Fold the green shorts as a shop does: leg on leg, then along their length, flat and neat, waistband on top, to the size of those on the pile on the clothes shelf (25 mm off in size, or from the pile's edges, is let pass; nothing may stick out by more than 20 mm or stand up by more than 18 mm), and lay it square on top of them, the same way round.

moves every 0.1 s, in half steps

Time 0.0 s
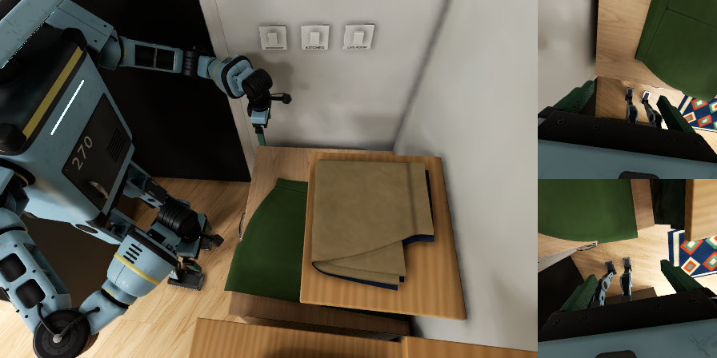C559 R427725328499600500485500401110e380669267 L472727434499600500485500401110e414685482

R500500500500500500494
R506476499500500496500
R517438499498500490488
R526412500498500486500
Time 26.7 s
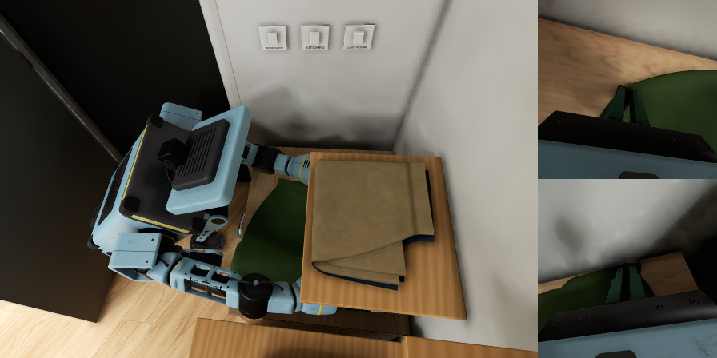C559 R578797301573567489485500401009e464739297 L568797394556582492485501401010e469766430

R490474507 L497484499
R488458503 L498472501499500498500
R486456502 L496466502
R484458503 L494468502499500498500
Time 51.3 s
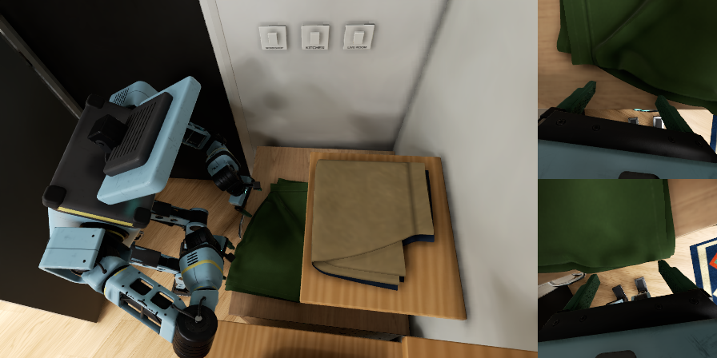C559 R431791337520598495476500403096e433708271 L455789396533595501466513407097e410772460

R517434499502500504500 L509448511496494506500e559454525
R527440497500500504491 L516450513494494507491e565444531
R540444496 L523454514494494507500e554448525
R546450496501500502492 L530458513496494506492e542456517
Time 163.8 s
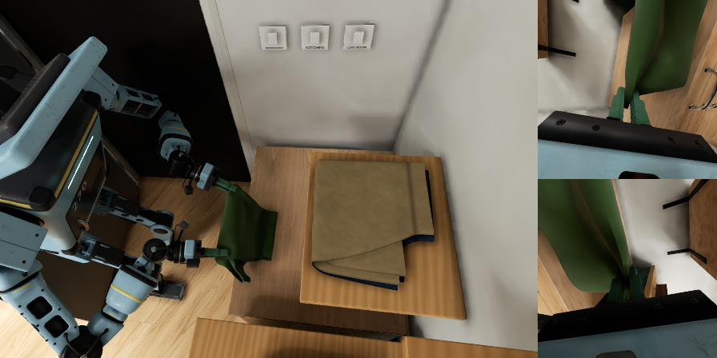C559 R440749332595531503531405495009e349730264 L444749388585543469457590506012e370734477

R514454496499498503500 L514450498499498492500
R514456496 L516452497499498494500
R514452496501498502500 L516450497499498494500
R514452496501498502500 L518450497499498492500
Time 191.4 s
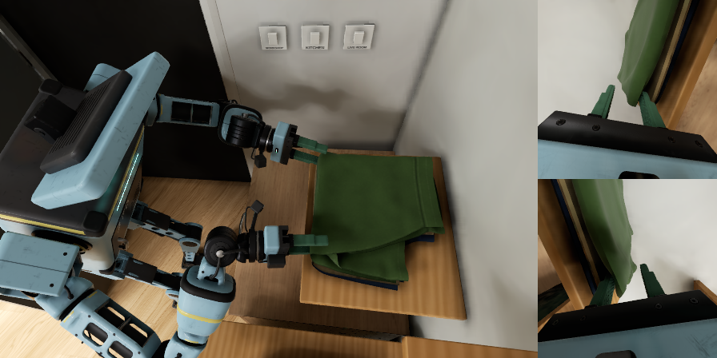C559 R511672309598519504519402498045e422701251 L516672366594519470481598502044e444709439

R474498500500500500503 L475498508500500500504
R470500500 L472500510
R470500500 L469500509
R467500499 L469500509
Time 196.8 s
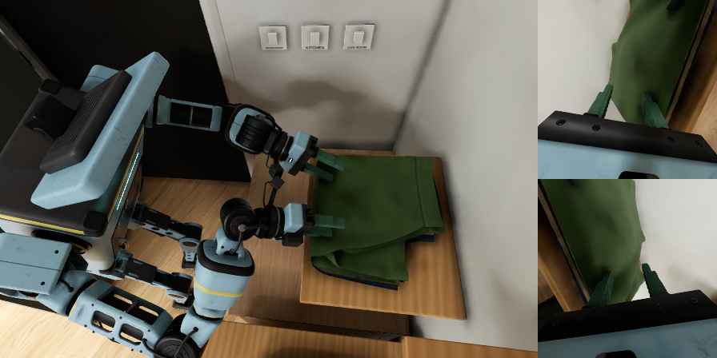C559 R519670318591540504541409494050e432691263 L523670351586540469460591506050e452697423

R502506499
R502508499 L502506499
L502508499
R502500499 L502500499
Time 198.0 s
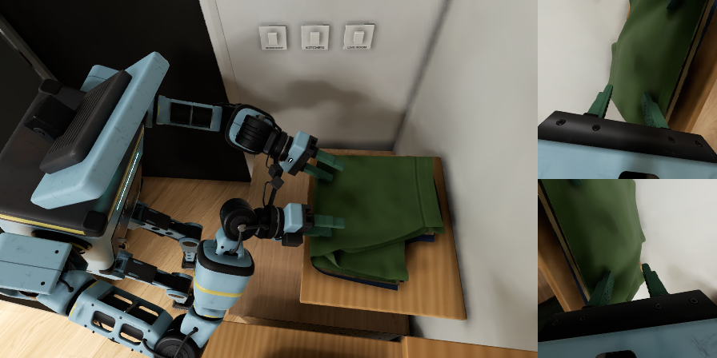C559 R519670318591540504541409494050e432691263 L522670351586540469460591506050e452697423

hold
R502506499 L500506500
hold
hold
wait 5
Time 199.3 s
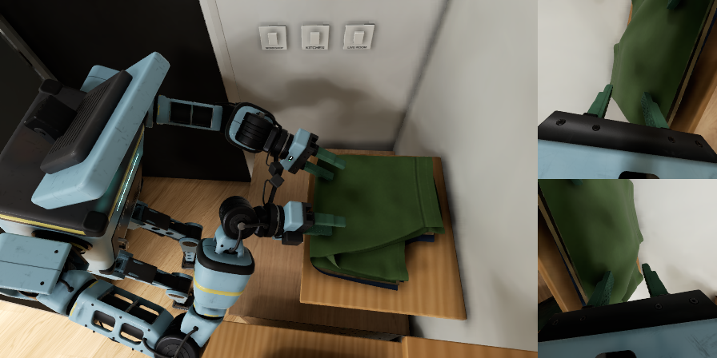C559 R519667318591541504541409494051e433690264 L523667351586541469459591506051e452696422

R499474494 L501476506
R499478487 L501476513
R498484481 L503482518
R496488476 L503490523
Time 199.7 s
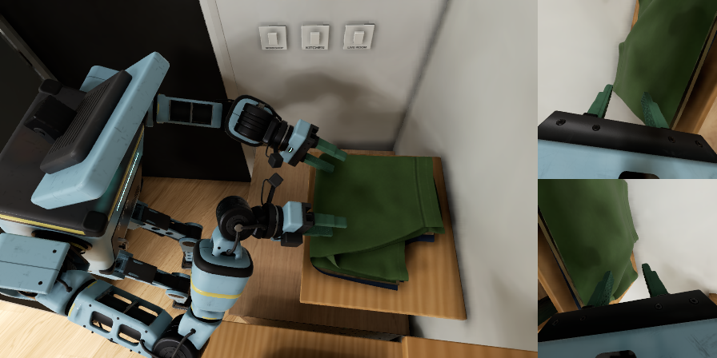C559 R518663315591541504541409494051e433687263 L523663354586541469459591506051e453693423

R496494469 L503494527
R497498467 L504498531
R497500462 L507500536
R497498462 L507500536
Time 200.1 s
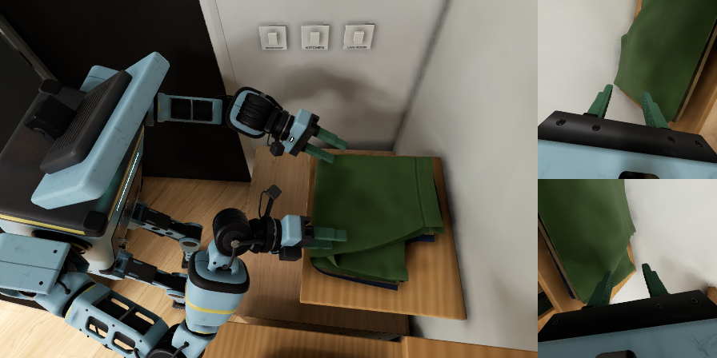C559 R518662308591541504541409494051e431688258 L524662360586540469459591506051e453694428

R498500475 L503500523
hold
L501500502
hold
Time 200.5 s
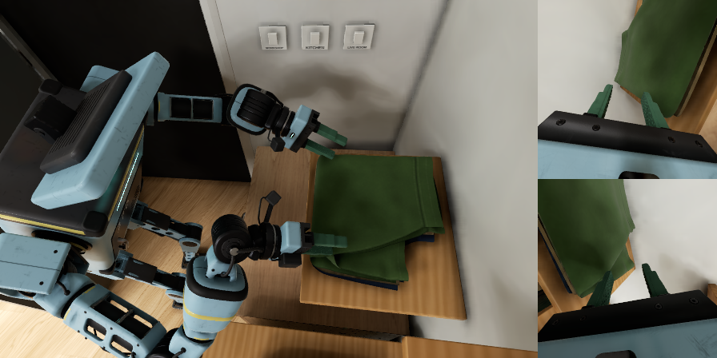C559 R517662305591541504541409494051e430688256 L524662363586540469459591506051e452694430

hold
hold
hold
R501502502
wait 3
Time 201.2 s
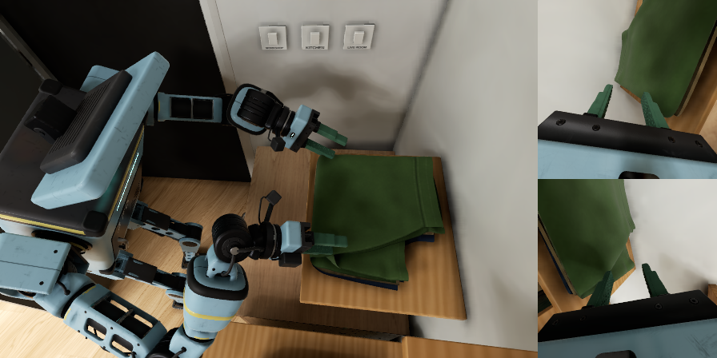C559 R517663305591541504541409494051e430688256 L525662364586540469459591506051e452694430

R477498501498500496500 L476498504499500498500
R454496504498500494500 L453496507500500496500
R446494506499500494500 L447494509499500494500
R450494504499500494504 L451496508499500494504
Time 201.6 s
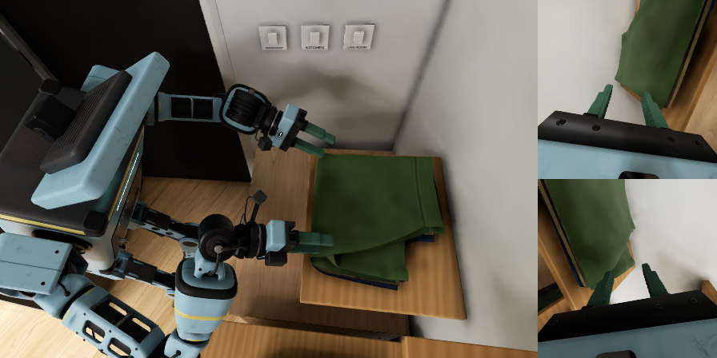C559 R509662306593537503538407495051e427690253 L517661365587538469462592506051e451696433

R455498502499500492500 L456500508499500494500
R458500503499500492513 L457500507499500492514
R458506503499500492500 L457506507499500492500
R459510500499500492515 L460510508499500492516
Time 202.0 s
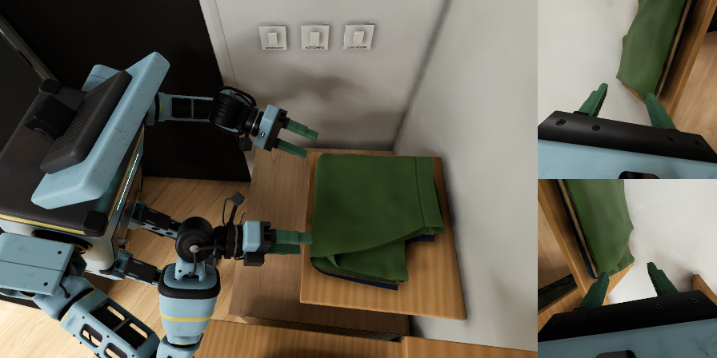C559 R500662306595532503532405495068e424693250 L507662367589532469468595505067e449700436

R465516500498500490500 L465516509498500490500
R469520498498500490512 L468520507498500490512
R474524500499500492500 L474524505501500491500
R478526499499500492509 L479526502501500491509
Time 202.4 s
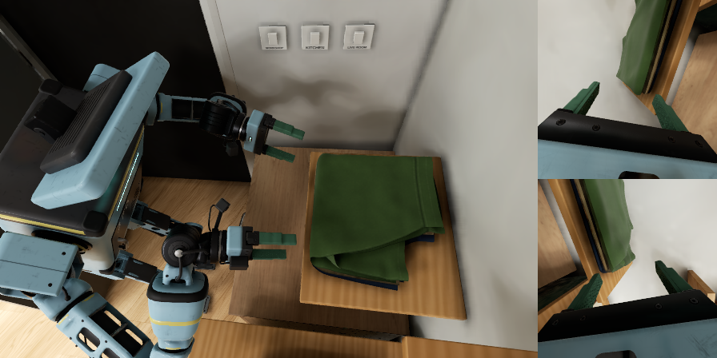C559 R492666306597525503525403497093e419698246 L500666368591525468475597504093e445706440

R482530499499500494500 L482530503499500494500
R485534500499500494508 L485534504498500494508
R489538500499500494500 L488538503498500494500
R493540499498500494500 L492540501500500496500
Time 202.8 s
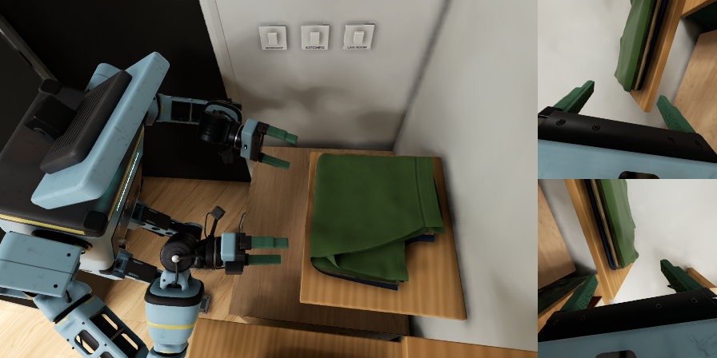C559 R489672306598520503520402497110e413704243 L497672369592521468479598503110e440713444

R496526500 L496526500
L498508501499500498500
L501500502
hold
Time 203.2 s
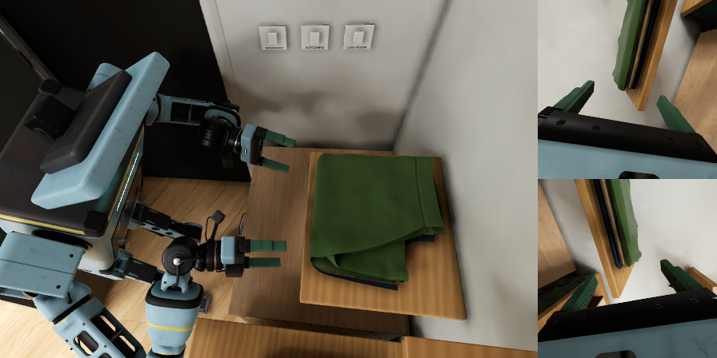C559 R488677306598518503518402498110e411706243 L496676369593519468481598503110e438715446

hold
hold
hold
L502500499
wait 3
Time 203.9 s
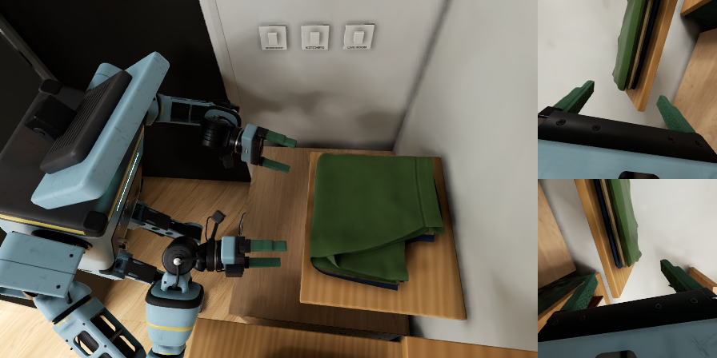C559 R488677306598518503519402498110e411706243 L496676369593519468481598503110e438715446

B496500500
B483500500
B467500500
B457500500
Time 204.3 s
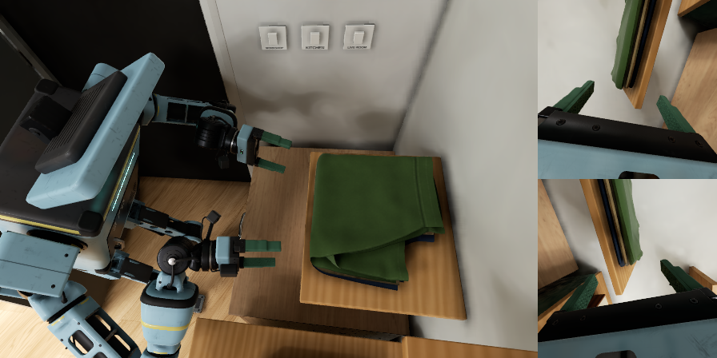C559 R483677307598519503519402498110e404706244 L491677370593519468481598503110e431715447

B455500500
B463500501
B479500501
hold
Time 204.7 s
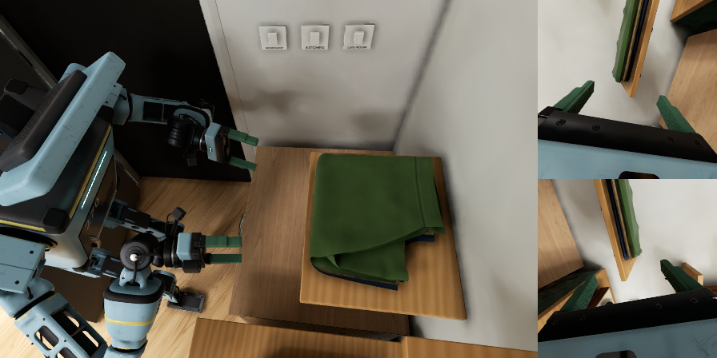C559 R465676309598518503518402498110e389706245 L473676372593518468481598503110e415715449

L510506498
hold
hold
hold
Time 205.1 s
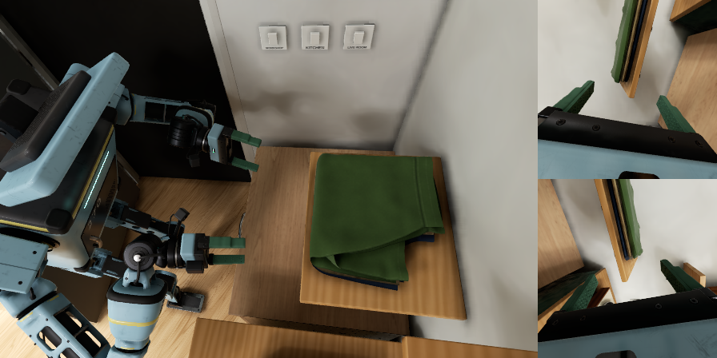C559 R467677309598519503519402498110e389706245 L474677372593519468481598503110e416715448

hold
hold
hold
hold
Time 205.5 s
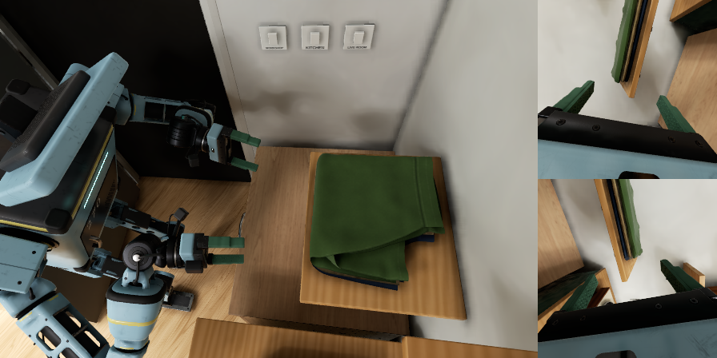C559 R466677309598518503519402498110e389706245 L474677372593519468481598503110e416715448

hold
hold
hold
hold
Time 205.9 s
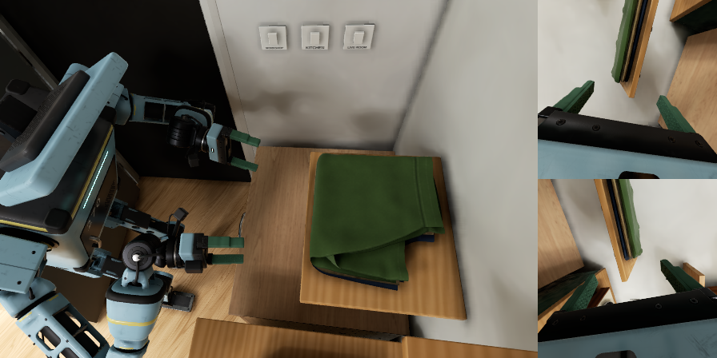C559 R466677309598518503519402498110e389706245 L474676372593519468481598503110e415715448

hold
hold
hold
hold
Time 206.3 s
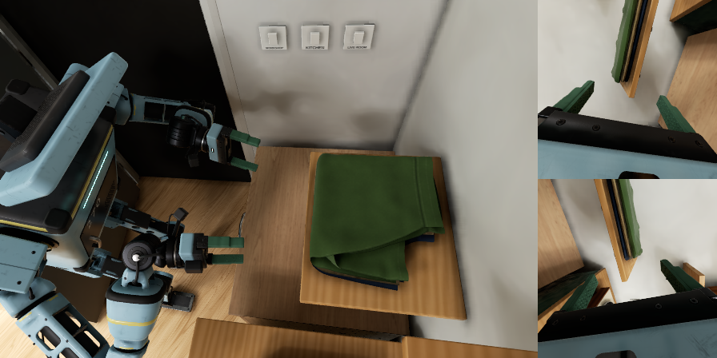C559 R466676309598518503519402498110e389706245 L474676372593519468481598503110e415715448

done
